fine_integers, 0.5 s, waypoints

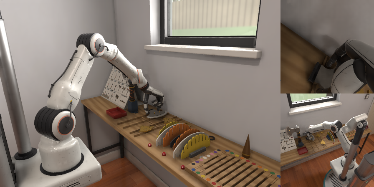R 723 273 37, 0 0 -100, 100 1 0, 47, tips 21 19 176, 21 113 178, 9 62 106, -14 57 94, -30 55 85. Base. Camera -50 -785 555, 51 81 -29, 84 -55 -4
72292,27329,3723,22084,22339,8,4699,2124,1924,17643,2150,11342,17762,889,6163,10550,-1432,5741,9359,-3046,5537,8475,0,0,0

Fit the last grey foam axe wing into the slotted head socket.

72337,27259,2597,22012,22406,-2,4729,2098,1913,17642,2141,11352,17758,891,6152,10558,-1437,5742,9349,-2950,5556,8442,-12,1,3
